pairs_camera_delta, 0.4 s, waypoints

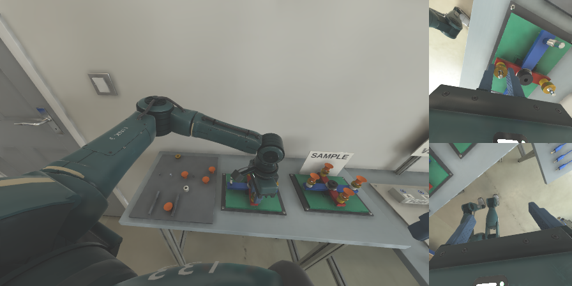R 380 154 206, 0 80 61, 91 25 -33, 110. L 140 178 487, 0 79 61, -8 -61 79, 26. Base. Camera 505, 0 -80 -61

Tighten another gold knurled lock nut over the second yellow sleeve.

R: position x=-1 y=+0 z=+0 | L: position x=+0 y=+0 z=+0 rotation rx=-0.5 ry=+4.8 rz=+3.6 grip=-26 | base forward=+0 left=+0 turn_left=+0.0
